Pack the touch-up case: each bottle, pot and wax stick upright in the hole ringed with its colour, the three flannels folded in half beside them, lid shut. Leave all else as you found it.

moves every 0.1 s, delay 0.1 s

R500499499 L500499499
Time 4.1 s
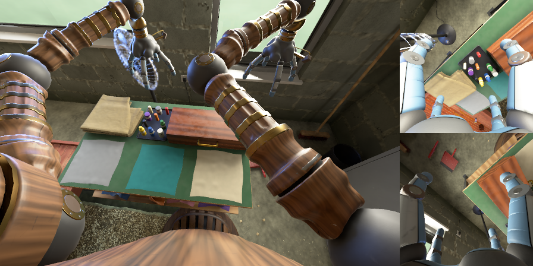C557 R582622406500600500400500507195t500390679i609500679m500609679r391500679e505568337 L438629426500600500600500493195t500610679i610500679m500390679r390500679e378570341

Ri503500499r497500499
Ri513500494r487500494
Ri523500489r477500489
Ri526500486r474500486
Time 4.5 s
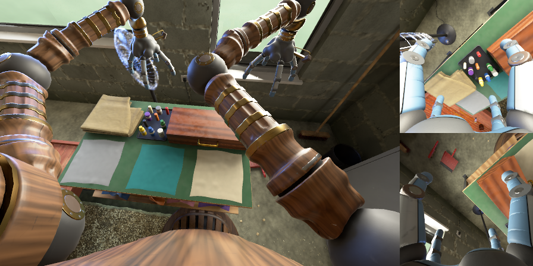C557 R582622406500600500400500507195t500390679i616500676m500609679r384500676e505568337 L438629426500600500600500493195t500610679i610500679m500390679r390500679e378570341

Ri522500486r478500486
Ri515500488r485500488
Ri509500492r491500492
hold
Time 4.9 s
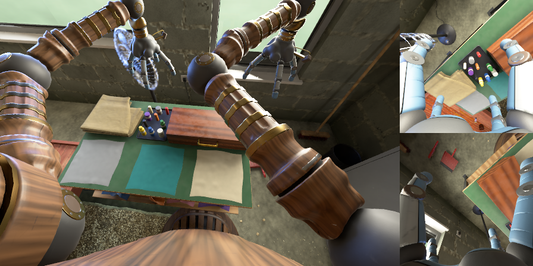C557 R582622406500600500400500507195t500390679i642500660m500609679r358500660e505568337 L438629426500600500600500493195t500610679i610500679m500390679r390500679e378570341

Rt500501500
R498500497501499500500t500502501i501500500m500497501r499500500
R494500494501498499500t500506502i497500503m500491503r503500503
R491499493501497499500t500501500i500500501m500499500r500500501
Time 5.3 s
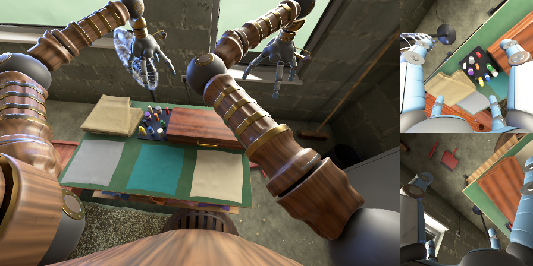C557 R581622405500600500400500506195t500392679i646500657m500608679r354500657e504568337 L438629426500600500600500493195t500610679i610500679m500390679r390500679e377570341

R490499493502496499500t500506501i497500503m500492502r503500503
R490500492502495499500t500499498i501500499m500502498r499500499
R489500491502495499500t500503501m500496501
R489500491502495498500t500510502i498500501m500485503r502500501
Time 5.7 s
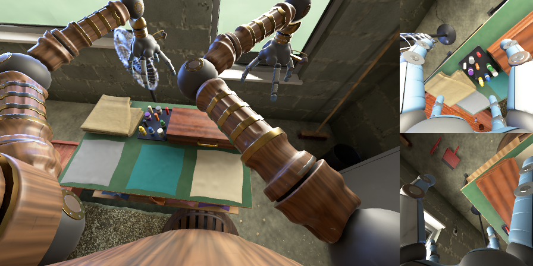C557 R577622403502600503400502500187t500396680i644500660m500603680r356500660e499569334 L438629426500600500600500493195t500610679i610500679m500390679r390500679e378570342

R489501490502495498500t500503500i503500497m500499499r497500497
R488501490502495499500t500501498m500502497
R488500490502494499500t500496498m500507497
R487500489502494498500t500506501i503500498m500491502r497500498
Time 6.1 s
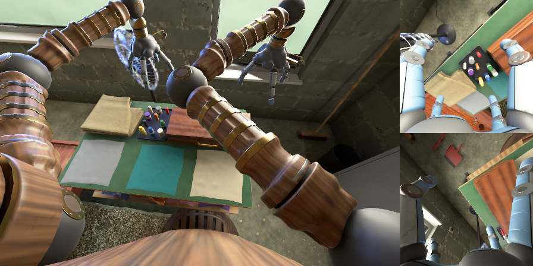C557 R572622399503600507400504491180t500400679i642500661m500600680r358500661e492571328 L438629426500600500600500493195t500610679i610500679m500390679r390500679e378570342

R487501488502494498500t500502500i504500496m500499500r496500496
R487501488502494498500t500505499m500498499
R486501488502494498500m500501498
R486502488502493498500m500499499
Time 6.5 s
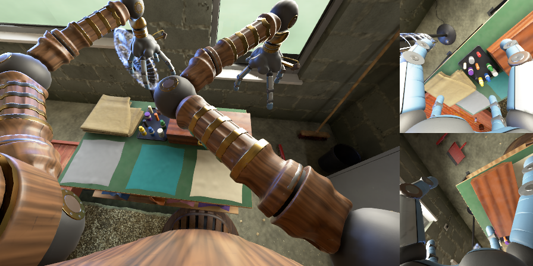C557 R566623395506599511402508482173t500404679i645500658m500597680r355500658e484573322 L438629426500600500600500493195t500610679i610500679m500390679r390500679e378570342

R486502487503493499500t500502500m500496500
R486502487503493499500t500503500m500496500
R486502486503493498500t500504500m500495500
R486503486502493498500t500508500m500496500e487514482
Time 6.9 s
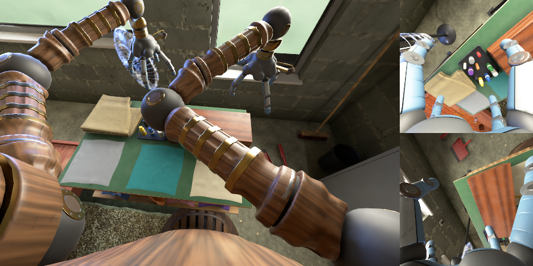C557 R559624390507598516405511472166t500407679i646500657m500593679r354500657e477576314 L438629426500600500600500493195t500610679i610500679m500390679r390500679e378570342

R485503486502493498500t500503500m500495500e488513482
R486503486503492498500t500506500m500496500
R486503485503492498500t500506500m500495500
R485504484503492498500t500508500m500491500
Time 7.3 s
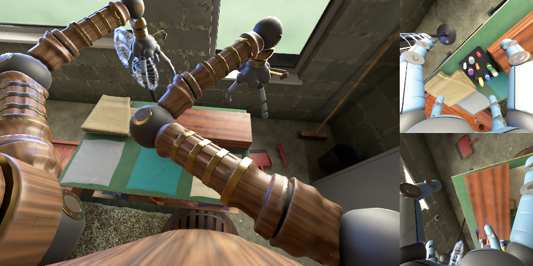C557 R553626384508597522409516461154t500414679i646500657m500588679r354500657e471581305 L438629426500600500600500493195t500610679i610500679m500390679r390500679e378570342

R485504484503492498500t500506500m500495500
R486504485503493498500t500506500m500495500
R486504485503493498500t500505500m500495500
R486505484503492498500t500506500m500490500
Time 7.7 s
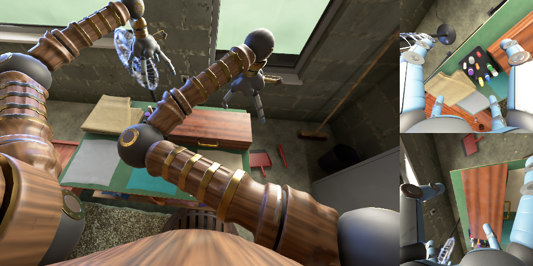C557 R546627378508596528415521452139t500422679i646500657m500581679r354500657e465585294 L438629426500600500600500493195t500610679i610500679m500390679r390500679e378570342

R487505483503492498500t500505500m500495500
R487505484503492498500t500506500m500495500
R486505484503492498500t500503500m500495500
R487506484503492498500t500504500
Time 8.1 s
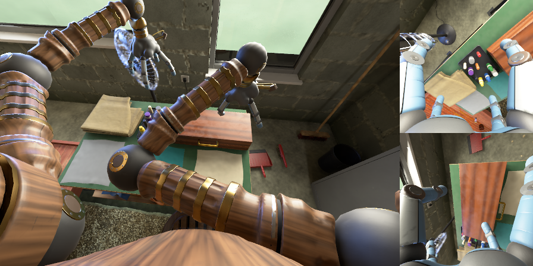C557 R539630372508594534423527442125t500429679i646500657m500574679r354500657e460591282 L438629426500600500600500493195t500610679i610500679m500390679r390500679e378570342

R487506484503492498500t500504500m500495500
R488506484503492498500t500505500m500495500
R488506484503492498500t500505500m500495500
R488506484503492498500t500505500m500495500
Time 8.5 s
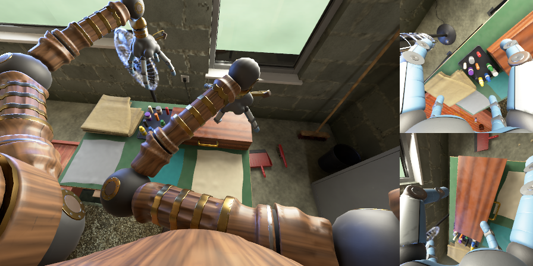C557 R533632365506592539432533435115t500434679i646500657m500568679r354500657e457596270 L438629426500600500600500493195t500610679i610500679m500390679r390500679e378570342

R488506483503492498500t500505500m500494500
R488507484503492497500t500505500m500490500e501519471
R488508484503493496500t500505500m500494500e504523468
R489511484503493495500t500505500m500495500e505523464
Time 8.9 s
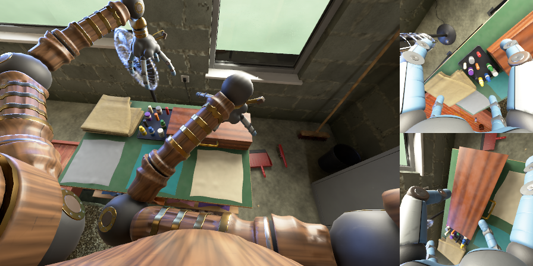C557 R527635359506589544442539429100t500440679i646500657m500560679r354500657e457603256 L438629426500600500600500493195t500610679i610500679m500390679r390500679e378570342

R489513484504492495500t500505500m500495500
R490514484504493495500t500505500m500495500
R490514484504493495500t500505500m500494500
R493510488503495496500t500505500m500495500e515524473
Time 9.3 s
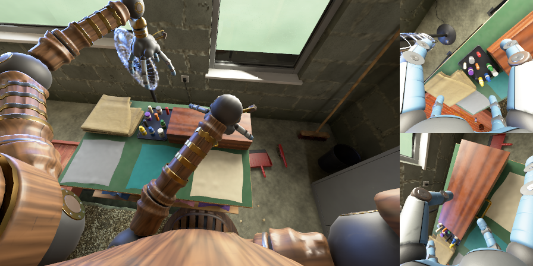C557 R522641352507586550453548425089t500446679i646500657m500555679r354500657e460614238 L438629426500600500600500493195t500610679i610500679m500390679r390500679e379570342

R498504495t500506499i498500502m500490498r502500502e516526492
Rt500502500i500500501m500498500r500500501e517527505
Re517526508
Re517525508
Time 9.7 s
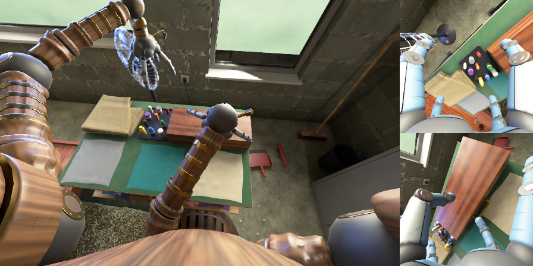C557 R521643351509585552457550425077t500451678i646500657m500548678r354500657e468626231 L439629427500600500600500493195t500610679i610500679m500390679r390500679e379570343

Rt500499500m500501500e518525508
Ri502500498r498500498e519524508
Re520523509
Re520522510
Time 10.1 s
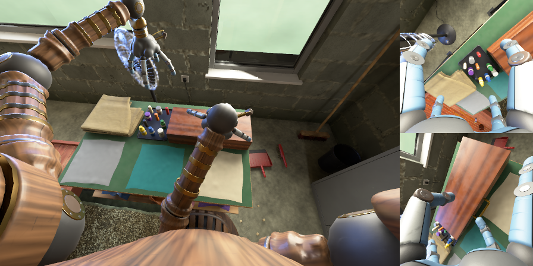C557 R521643351508585552457550425080t500450679i644500659m500550679r356500659e476637234 L438629427500600500600500493195t500610679i610500679m500390679r390500679e379570342

Re520522510
R501500499500499501500e521520511
Re521519511
Re521518511
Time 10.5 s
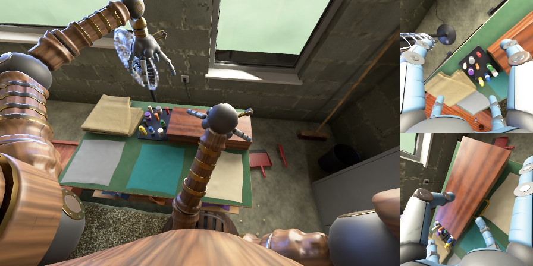C557 R521643351508585552457550425080t500450679i644500659m500550679r356500659e485647237 L438629427500600500600500493195t500610679i610500679m500390679r390500679e378570342

Re521517511
Re521516511
Re521515512
Re520514512
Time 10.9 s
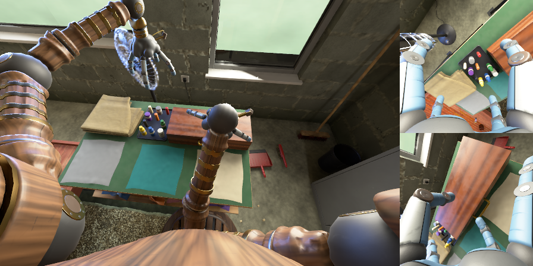C557 R521643350508585552457550425080t500450679i644500659m500550679r356500659e495655241 L438629427500600500600500493195t500610679i610500679m500390679r390500679e378570342

Re520513512
Re520511511
Re520510511
R500501498t500502500i502500498m500498500r498500498e521511510
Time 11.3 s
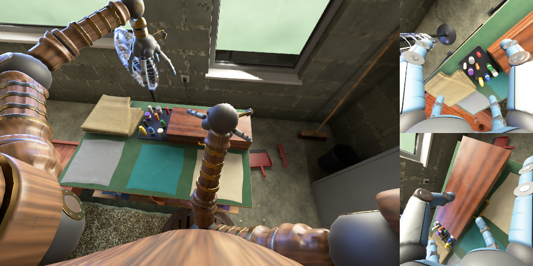C557 R521643350508585552457550425080t500450679i644500659m500550679r356500659e504661245 L438629426500600500600500493195t500610679i610500679m500390679r390500679e378570342

R497507493501497498500i501500499m500497499r499500499e535518502
R493513488503494496500t500507498i499500501m500489497r501500501e549522491
R492515486503494496500t500503500i502500498m500497500r498500498e551520489 L501499498
R493513488503495497500t500504499i502500498m500494499r498500498e551516497 L501499498
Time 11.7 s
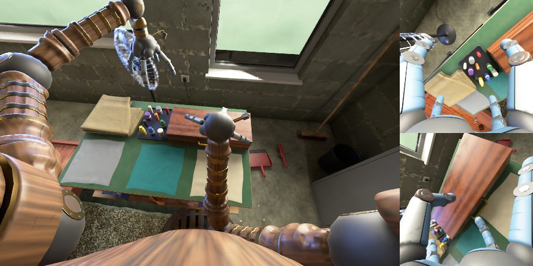C557 R518647347509583555464554424070t500454678i643500660m500544677r357500660e520669245 L438629426500600500600500493195t500610679i610500679m500390679r390500679e378570342

R494513490502495497500t500497501i503500497m500503502e557514506
R494514489502494497500t500503501m500499501r497500497e562511512
R494515488502494497500t500505499i502500498m500493498r498500498
R494516487502494497500t500500501i503500497m500499500r496500497
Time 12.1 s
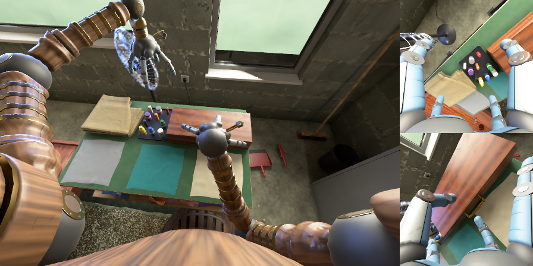C557 R515653343509580559473559424068t500456679i642500661m500544679r358500661e547675247 L438629426500600500600500493195t500610679i610500679m500390679r390500679e378570342

R493516487502494497500t500503501m500497501e547500507
R493516488502494497500t500503501i504500496m500499502e537499502
R493516488502495497500t500505500m500497501e529498499
R494515489502495497500t500503499m500497499e523498497
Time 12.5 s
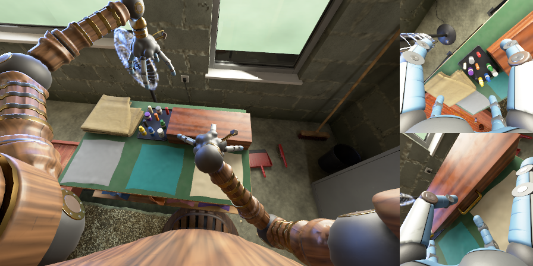C557 R512660338508577563483564425060t500460679i641500662m500540679r355500658e568676250 L438629426500600500600500493195t500610679i610500679m500390679r390500679e378570342

R495513490502495497500t500508497i502500498m500488496r504500504e518498495
R495512490501496497500t500504500i505500496m500496500r499500500e514499494
R495510491501497498500t500506498i504500497m500491497r502500502e510499494
R497506495501498499500t500498502i506500495m500503502r498500498e506499496
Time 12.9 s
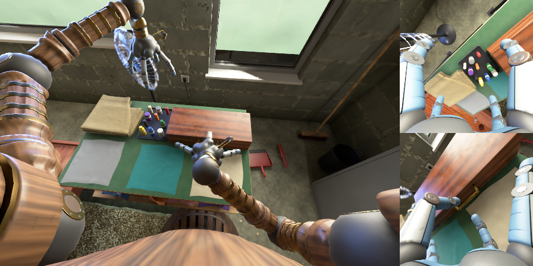C557 R509666334508575566490567426046t500466678i641500662m500532678r355500659e577675248 L438629426500600500600500493195t500610679i610500679m500390679r390500679e378570342

Rt500499501r499500499e501500498
hold
Rr498500498
hold
hold
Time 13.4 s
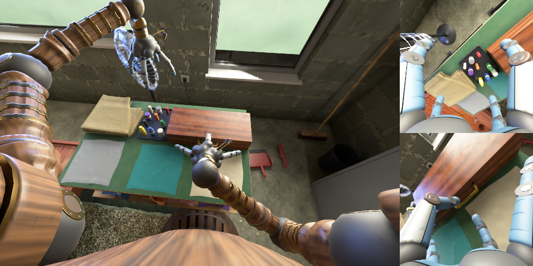C557 R509667333507574567492567426049t500466679i645500658m500535679r356500660e579675247 L438629426500600500600500493195t500610679i610500679m500390679r390500679e378570342

R500499498r497500497
hold
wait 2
R500501500t500502499m500497499r498500498
R500502501t500505498i498500501m500493497r501500500
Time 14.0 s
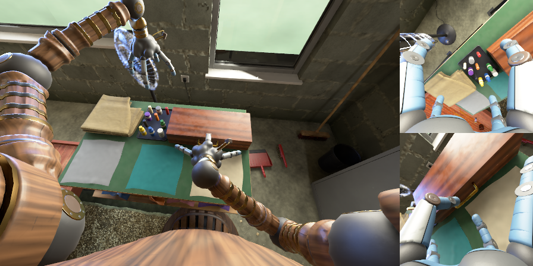C557 R509667333507574567492567426049t500465679i645500658m500535679r356500660e579675247 L438629426500600500600500493195t500610679i610500679m500390679r390500679e378570342

R501504502t500501500i501500499m500499500r498500498e499500496
R501504502t500503499i500500499m500494498r498500498e499501495
R500504502t500500502i504500496m500501502r494500495e499500497
R500504502t500503499i503500497m500495498r496500496e500500497
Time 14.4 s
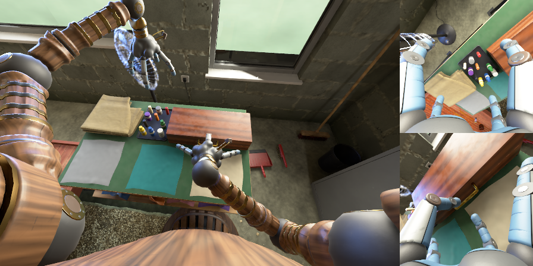C557 R509669334508574567492567426043t500468678i642500661m500531678r359500662e579675246 L438629426500600500600500493195t500610679i610500679m500390679r390500679e378570342

R501504503t500499501i505500496m500502501r495500496
R500504503t500502499m500498499
R500504503t500508497i501500499m500489496r499500499
R500504502t500503501i502500498m500499502r497500497
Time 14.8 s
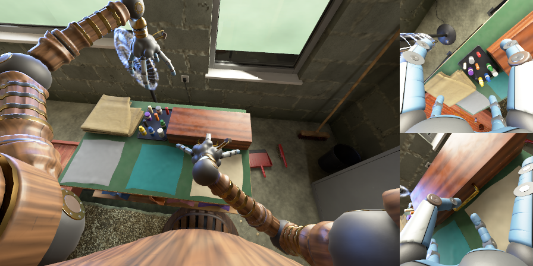C557 R509671336508574567492567426040t500470678i644500659m500529677r357500661e579675245 L438629426500600500600500493195t500610679i610500679m500390679r390500679e378570342

R501503502t500501500i500500499m500498500r498500498e499500496
R501503502t500507497i496500503m500490495r500500499e498500495
R500504503t500500501i501500499m500499500r496500496e499500497
R500504503t500504499i498500502m500494498r498500498e499500498
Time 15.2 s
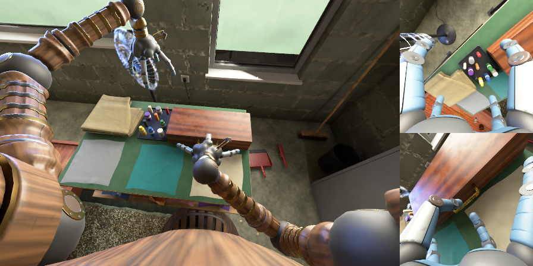C557 R510672337508574567492567426028t500475677i643500659m500523676r359500662e579675244 L438629426500600500600500493195t500610679i610500679m500390679r390500679e378570342

R500504502t500496503i504500497m500506505r493500494
R501504502t500501499i501500499m500500501r494500495
R501504503t500497502i502500498m500505503r494500494
R500503503t500501500m500498499r497500497
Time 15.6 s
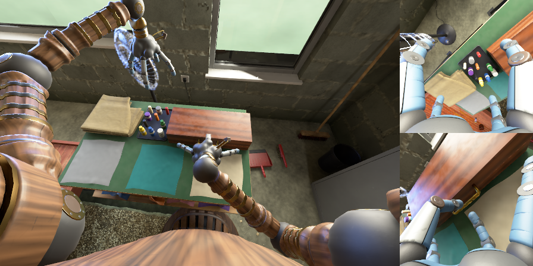C557 R510675339507574567492567426027t500476678i645500658m500522677r357500660e579675243 L438629426500600500600500493195t500610679i610500679m500390679r390500679e378570342

R500503502t500498501m500501501
R500504502t500501500m500499500
R501504503t500505498i496500504m500493497r499500499
R501504503t500499500i501500500m500501500r497500497
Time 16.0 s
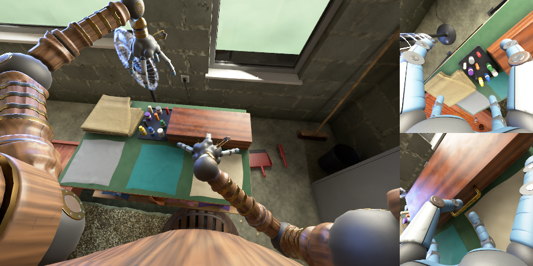C557 R510676341507574567492567426028t500475678i645500658m500523678r357500661e580675243 L438629426500600500600500493195t500610679i610500679m500390679r390500679e378570342

R500504503t500503499i498500502m500495498r498500498
R500504503t500499502i501500498m500505503r495500496
R500503502t500501500i501500499m500499500r496500496
R501503502t500499501i503500497m500503502r496500496
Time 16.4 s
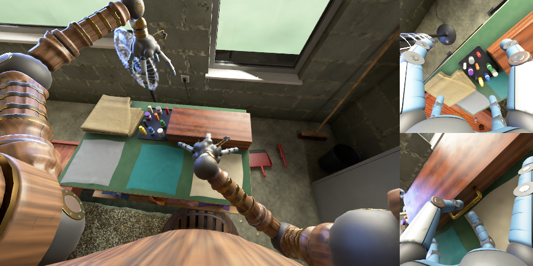C557 R510678343507574567492567426022t500478678i643500661m500519677r358500662e580675243 L438629426500600500600500493195t500610679i610500679m500390679r390500679e378570342

R501504503i503500497m500502501r498500498
R500504503t500500501i505500496
R500502501
hold
